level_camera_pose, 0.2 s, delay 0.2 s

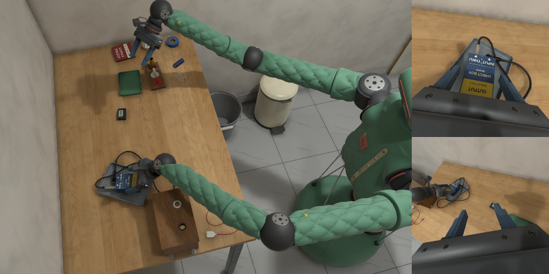R -262 1112 1044, -48 70 -53, -74 0 67, 60. L -300 1397 636, -75 66 -1, -2 0 100, 88. Camera 1457, 1 86 52, 100 -1 0
R434778511452570447426500567060 L425849409425566499498500600088

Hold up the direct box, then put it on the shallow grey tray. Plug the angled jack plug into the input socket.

R435778511452570447426500567060 L436831409425566499498500600088
